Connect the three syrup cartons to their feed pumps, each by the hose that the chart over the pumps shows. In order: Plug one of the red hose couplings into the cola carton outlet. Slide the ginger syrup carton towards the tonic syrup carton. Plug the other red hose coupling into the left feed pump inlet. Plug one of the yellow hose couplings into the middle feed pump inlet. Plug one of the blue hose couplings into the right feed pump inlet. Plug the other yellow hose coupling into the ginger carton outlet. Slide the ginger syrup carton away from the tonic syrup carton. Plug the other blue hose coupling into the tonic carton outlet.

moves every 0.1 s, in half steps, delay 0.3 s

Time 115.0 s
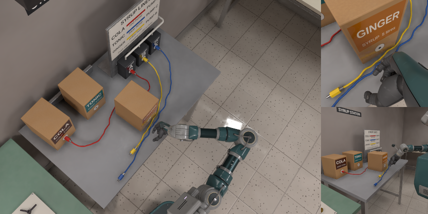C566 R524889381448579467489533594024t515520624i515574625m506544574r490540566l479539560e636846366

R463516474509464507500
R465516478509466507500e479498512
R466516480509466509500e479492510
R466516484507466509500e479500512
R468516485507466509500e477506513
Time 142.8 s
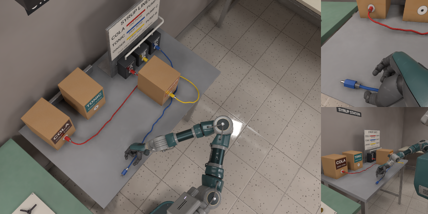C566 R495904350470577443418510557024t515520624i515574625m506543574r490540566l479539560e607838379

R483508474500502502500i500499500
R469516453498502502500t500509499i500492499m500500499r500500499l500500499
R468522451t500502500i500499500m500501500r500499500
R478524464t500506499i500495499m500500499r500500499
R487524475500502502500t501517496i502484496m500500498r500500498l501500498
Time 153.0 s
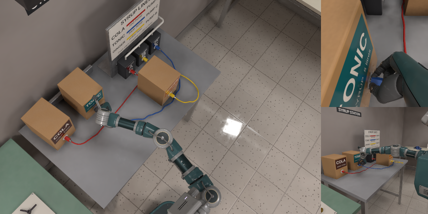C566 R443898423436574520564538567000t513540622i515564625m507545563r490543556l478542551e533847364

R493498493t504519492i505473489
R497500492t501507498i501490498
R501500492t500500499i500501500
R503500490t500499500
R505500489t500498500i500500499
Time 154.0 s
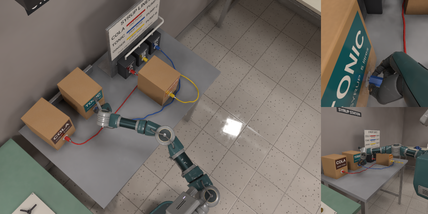C566 R444899421435573519563538568005t513537622i514570626m507545563r490543556l478542551e538845368

Rt501496500i500499500m499500505r500497504l501499505
Rm499499504r500498503l500499504
Rt500498501m500499503r500499503l500499504
R502498498t500499501
Ri500499500r500501502
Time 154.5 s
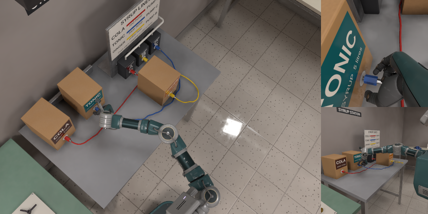C566 R446899420435573519563538568023t515521624i515575625m506544572r490539562l479539557e541845369

hold
hold
R508504499496500504500t501503500i500496501
R514510500491500507500t501508499i501494500m500500499l501501499
R512510501t500502500i500499500m500501500r500500501l501500500
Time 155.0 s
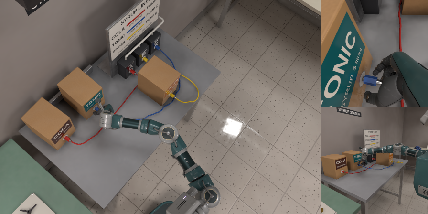C566 R446899420435573519563538568023t515520625i515574625m506543574r490540565l478539559e541845369

R504502498498500502500t500504500i500496500
Rt499503500i499496500m500500501
Rt500504500
Rt500504500i500495500
Rt500504500i500495500
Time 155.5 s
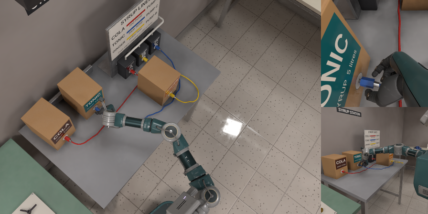C566 R448900420432572516561543566016t515526624i516569626m506544574r490540566l479539560e544845371

Rt500504500i500495500
Rt500504500i501494500
Rt500499500i501494500
Rt501510497i502490497m500500499r500500499
Rt503524491i504478490m500500497r500500497l500500498
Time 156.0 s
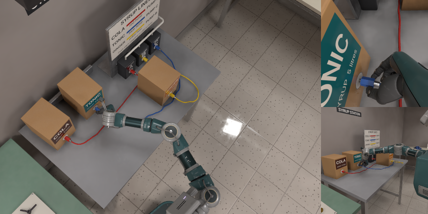C566 R448900420432571516561543566007t515531625i515562626m507543574r490540566l479539560e544845371

Rt504536484i506469483
R500498498i505469483m500500497r500500497l501500497
Ri505468482m500500497r500500497
Ri506468483m500500497r500500497l501501497
Rm500500497r500500497
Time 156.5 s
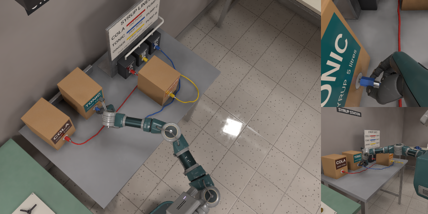C566 R448900420432572516561543566004t515533624i516559625m507543571r490540563l479539557e544845371

hold
Rm500500497r500501497l500500498
R498498496t506539480i508464478m500500497l500500498
R487494495t508546473i510457471m500500497
R473490493t508547471i510456469m500501497r499501499l500501499
R463486496t509545472i511455468
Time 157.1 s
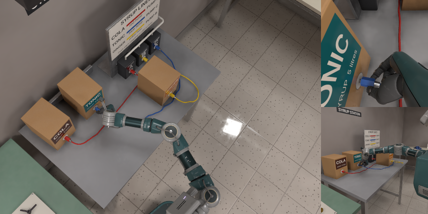C566 R448900420432571516561543566004t514532624i516559625m507544566r491540558l479540553e544845371

R460488502t509539476i512449464r500501499l500501499
R463492508t510532481i513444463r500501499l500501499
R465494510t510530480i513442466r500501499
R475494507
hold
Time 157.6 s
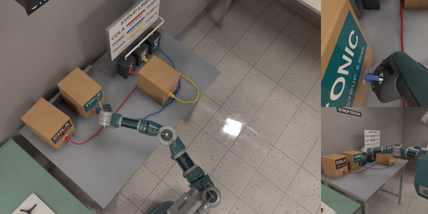C566 R443899420433572516562543565000t511547618i514572626m507545563r490541557l479541552e537847367

hold
hold
Rt511526483r500501500
hold
R494496499
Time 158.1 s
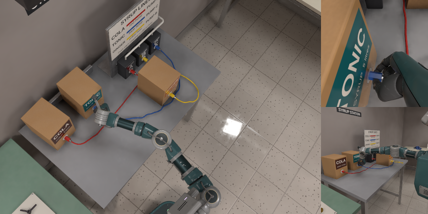C566 R440898421433573517563543564000t510551617i513576626m507545563r490542556l478541551e532848363

R501498494t508520488i509450480
R506498495t502507496i502481497
R510496495t499500499i500501500
Rt499501499i500503500
Rt499501499i500503500
R504498496t499499500i500502500
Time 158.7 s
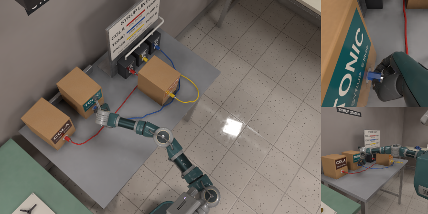C566 R441899421433572517562543565000t510549618i514575626m507545563r490543556l478541551e535847366

Rt500491502i500505500m500500502r500499501l500499501
Rt503472505i501508499m500499506r500500503l501498503
R502500498t504471505i501505499r500499504l501498505
Rt504480504i501500500m500500506
Ri500496500m499500506r500497504
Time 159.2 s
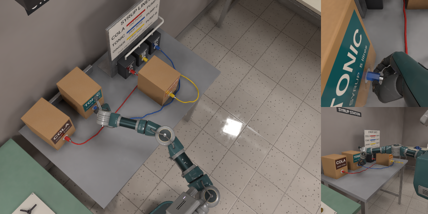C566 R442898420432571516561543566002t509545618i514580626m507545563r490543556l478541551e537846367

R502492496t501497501i500495500r500498504l500500502
R502480498500502498500t501499500i500495500
R507462491t501499500m500500501r500500502l500500502
R518444480498502498500r500500502l500500502
R533434472504500496500
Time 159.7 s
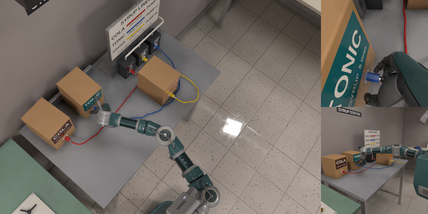C566 R442897421432572516562543566031t514516624i515581625m506544574r490540563l479539557e537845367

R543432469513498489500r500501501
R543440473520496482500
R536450482526494479500
R531458489528494477500
R527462491528494477500
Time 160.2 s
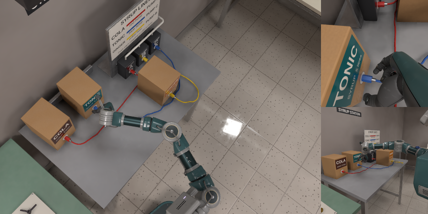C566 R449884416436574520564538567030t515516624i515579626m506544574r490540566l478539559e544836370

R525468491524494479500
R521474494520494484500
R513484494513496491500
R506494495506500495500
hold
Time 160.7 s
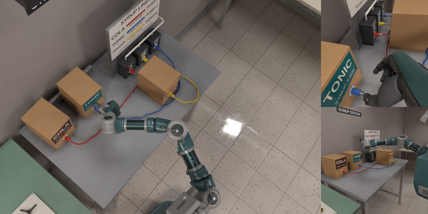C566 R458873414449579535564507576030t515516624i515579626m506544574r490540566l478539559e549826369

hold
hold
hold
hold
R498498496
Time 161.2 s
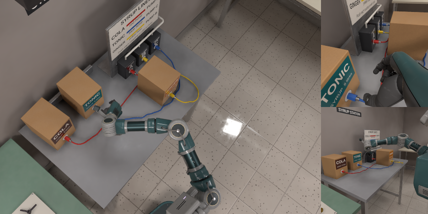C566 R460871414452579539563500577030t515516624i515579626m506544574r490540566l478539559e549824369

hold
hold
hold
hold
hold
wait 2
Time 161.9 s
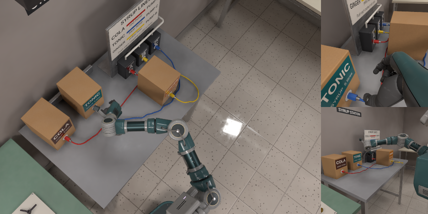C566 R460871414452579539563500577030t515516624i515579626m506544574r490540566l478539559e549824368

hold
hold
hold
hold
hold
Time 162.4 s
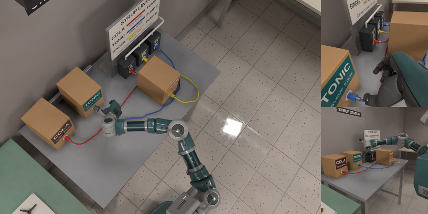C566 R460871414452579539563500577030t515516624i515579626m506544574r490540566l478539559e549824368

done
